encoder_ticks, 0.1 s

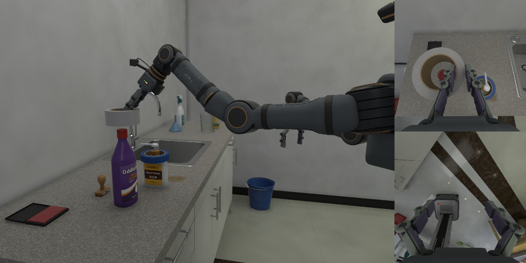R joints 55 0 60 0 -115 0, 642 -215 104, 0 0 -100, 0 -100 0, 106. L joints 75 26 51 -8 -88 -160, 706 556 334, 48 48 -74, 71 -70 1, 21. Torso joints 758. Camera -251 858 448, 84 -51 -20, -52 -86 0
2677,2048,2727,2048,742,2048,106,2907,2343,2630,1952,1046,229,21,758

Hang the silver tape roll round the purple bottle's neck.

2676,2049,2729,2049,741,2048,106,2861,2340,2632,1946,1067,236,0,759
